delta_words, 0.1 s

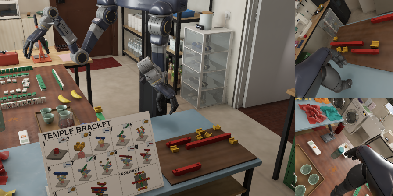R -588 519 1664, 0 100 0, -68 0 -73, 96, tips 15 -12 123, 21 106 124, 4 106 125, -13 107 122, -28 104 102. L 99 699 1364, 0 100 0, -92 0 39, 39, tips 15 -19 125, 24 -74 125, 6 -74 125, -10 -40 66, -21 -39 60. Base. Camera 837, 1 42 91, 100 -1 0

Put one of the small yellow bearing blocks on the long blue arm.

R right 0 L right 50 down 13 away 8 ccw 7 open 1t500500500i500500500m500500500r500500500l500500499 B500500500
